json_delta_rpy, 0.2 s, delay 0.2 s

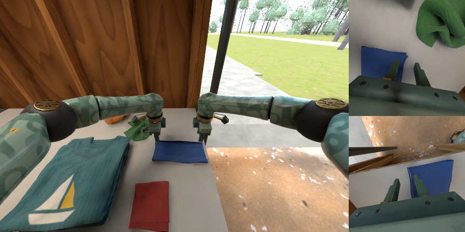R 631 -130 878, 15 1 -99, -99 0 -15, 38. L 637 84 872, 14 0 -99, 99 0 14, 39. Base. Head 0 36. Camera 184 0 1318, 81 0 -58, 0 -100 0

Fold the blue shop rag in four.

{"right": {"position": {"x": -21.0, "y": -8.9, "z": 17.0}, "rotation": {"roll": 0.0, "pitch": 2.4, "yaw": 0.0}, "grip": 0.40}, "left": {"position": {"x": -20.9, "y": 18.1, "z": 17.0}, "rotation": {"roll": 0.0, "pitch": 2.2, "yaw": 0.0}, "grip": 0.41}}
